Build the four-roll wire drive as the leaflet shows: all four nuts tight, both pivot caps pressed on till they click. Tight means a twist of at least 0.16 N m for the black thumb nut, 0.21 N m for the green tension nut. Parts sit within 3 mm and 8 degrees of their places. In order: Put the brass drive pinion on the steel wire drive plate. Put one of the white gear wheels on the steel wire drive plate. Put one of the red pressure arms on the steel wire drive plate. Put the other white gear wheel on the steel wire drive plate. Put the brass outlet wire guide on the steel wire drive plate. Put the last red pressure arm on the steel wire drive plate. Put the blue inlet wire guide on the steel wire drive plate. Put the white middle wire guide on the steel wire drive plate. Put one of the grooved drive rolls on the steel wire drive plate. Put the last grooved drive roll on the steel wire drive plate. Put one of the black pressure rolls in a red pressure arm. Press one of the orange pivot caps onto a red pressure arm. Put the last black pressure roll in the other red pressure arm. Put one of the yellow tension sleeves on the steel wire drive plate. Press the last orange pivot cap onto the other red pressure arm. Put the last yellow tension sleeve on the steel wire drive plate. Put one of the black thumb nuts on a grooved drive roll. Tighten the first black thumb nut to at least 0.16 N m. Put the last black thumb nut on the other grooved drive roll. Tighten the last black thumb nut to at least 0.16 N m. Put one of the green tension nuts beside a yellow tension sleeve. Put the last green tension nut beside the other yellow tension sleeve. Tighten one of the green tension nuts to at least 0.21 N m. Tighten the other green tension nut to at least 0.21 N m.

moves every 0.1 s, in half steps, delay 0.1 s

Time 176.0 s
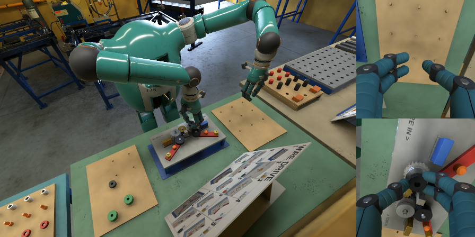C548 R504635366500600500574500433017t500483645i512518646m488517646e436551351 L574624394500600500586500552019t500519645i512482647m488482647e584559467

R502500498498616500500
R502500498500616500500e509474518
R502500496500618500500
R502500496498618500500
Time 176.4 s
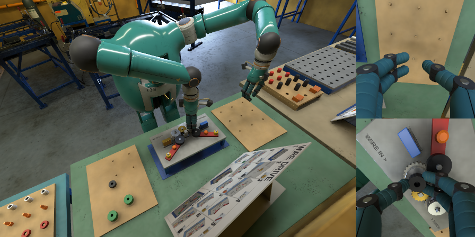C548 R505635366500600501487501401017t500483645i512518646m488517646e438546354 L574624394500600500586500552019t500519645i512482647m488482647e583559467

R500500496500608500500e511472522
R500500496500568500500
R500500496500526500500
hold
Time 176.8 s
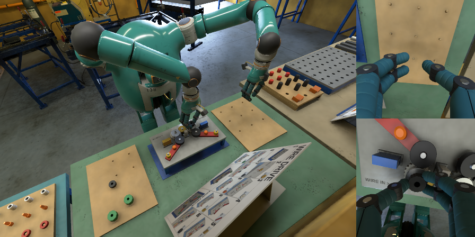C548 R505635366501600501425501434017t500483645i512518646m488517646e440540359 L575624394500600500586500552019t500519645i512482647m488482647e584559467

hold
R498498496t500520491i500484494m500484494
Rt500507497i500494498m500494498
Rt500499500i500501500m500501500
R500498496500492500500t500498500i500502500m500502500
R500500500500454500500t500498500i500504500m500504500
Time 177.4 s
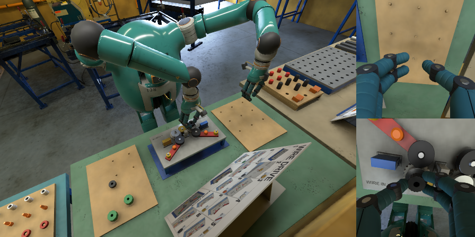C548 R505635366501600501423501437020t500481645i512518646m488517646e440540359 L574624394500600500586500552019t500519645i512482647m488482647e584559467

R500502502500414500500i500504500
R500502502502394500500t500499499i500502500m500503500e493528480
R498500500502392500500
R498500500500392500500t500498500i500501500m500502500
